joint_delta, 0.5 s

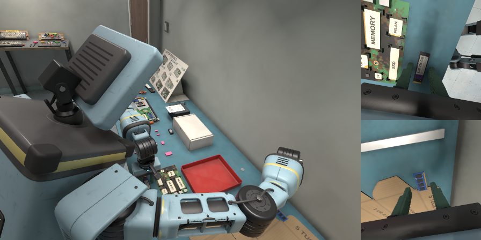R joints 116 54 -89 50 73 -94 -65, 565 -609 53, -15 -27 -95, 88 -48 0, 42. L joints 117 -6 -99 105 84 -83 -8, 314 -104 12, 0 0 -100, -86 50 0, 35. Torso joints 356. Base. Camera -37 -460 713, 69 43 -58, 58 -81 9

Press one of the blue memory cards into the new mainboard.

R500499500498500500499500 L498499497499497502500465 B500500500
